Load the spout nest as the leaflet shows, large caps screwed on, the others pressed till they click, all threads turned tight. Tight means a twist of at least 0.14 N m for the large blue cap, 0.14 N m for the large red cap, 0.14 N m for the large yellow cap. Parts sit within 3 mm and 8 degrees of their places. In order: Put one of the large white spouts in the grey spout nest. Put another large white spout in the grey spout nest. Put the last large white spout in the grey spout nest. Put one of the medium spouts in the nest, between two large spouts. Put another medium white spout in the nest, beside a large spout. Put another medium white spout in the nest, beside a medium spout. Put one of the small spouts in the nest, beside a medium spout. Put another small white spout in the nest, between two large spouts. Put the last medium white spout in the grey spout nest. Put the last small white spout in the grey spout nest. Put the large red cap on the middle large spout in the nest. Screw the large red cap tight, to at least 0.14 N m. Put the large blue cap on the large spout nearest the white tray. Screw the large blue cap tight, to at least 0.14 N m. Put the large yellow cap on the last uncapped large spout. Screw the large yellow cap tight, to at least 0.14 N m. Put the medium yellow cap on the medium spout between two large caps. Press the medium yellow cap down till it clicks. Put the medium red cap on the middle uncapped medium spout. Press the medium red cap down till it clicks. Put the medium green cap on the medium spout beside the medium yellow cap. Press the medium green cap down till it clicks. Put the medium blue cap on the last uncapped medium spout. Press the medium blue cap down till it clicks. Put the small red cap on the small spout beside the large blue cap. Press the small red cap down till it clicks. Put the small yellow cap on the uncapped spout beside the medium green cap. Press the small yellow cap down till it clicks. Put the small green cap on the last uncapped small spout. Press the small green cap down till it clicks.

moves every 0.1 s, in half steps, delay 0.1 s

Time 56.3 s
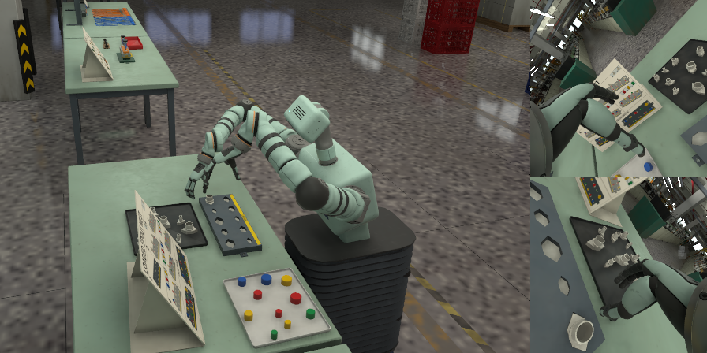C527 R444745696502600500433502426050t513508605i518571605m503570605e483691780 L476690621500600500595500533081t513510603i518411604m503410605e541673574

R430498416500492504500
R431500418498494505500
R437506427497494503500
R448512439499494503500
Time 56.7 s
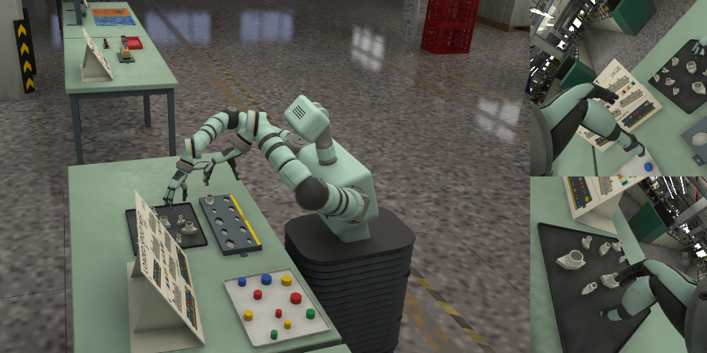C527 R428746678502600500437501422052t513507604i518572606m503572605e472695761 L476690621500600500595500533081t513510603i518411604m503410605e541673574

R469514461
R483514481
R495508493
R501502502499500503500
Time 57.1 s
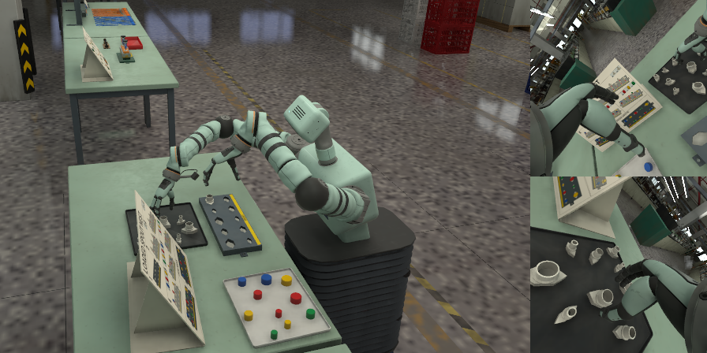C527 R421749670501600500439501421052t513507604i518572606m503572605e469698754 L476690621500600500595500533081t513510603i518411604m503410605e541673574

hold
hold
R502510499499500503500t500504500i500498500m500497500
R502524499t500506500i500496500m500495500
